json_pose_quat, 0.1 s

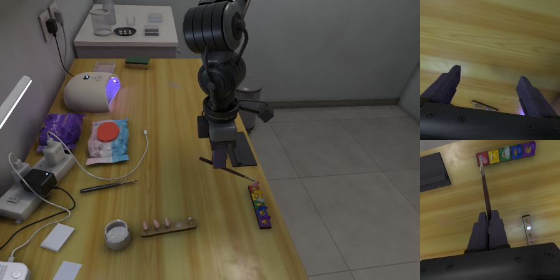R 391 -242 109, -6 0 -100, 3 100 0, 7. L 434 167 116, 12 0 -99, 0 100 0, 94. Base. Camera 512 207 540, -16 -76 -63, -99 16 7
{"right": {"position": [0.391, -0.242, 0.109], "rotation": [0.031, -0.017, -0.999, 0.000], "gripper": 0.007}, "left": {"position": [0.434, 0.167, 0.116], "rotation": [0.060, 0.000, 0.998, 0.001], "gripper": 0.094}, "base": [0.000, 0.000, 0.000]}

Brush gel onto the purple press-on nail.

{"right": {"position": [0.387, -0.245, 0.107], "gripper": 0.008}}
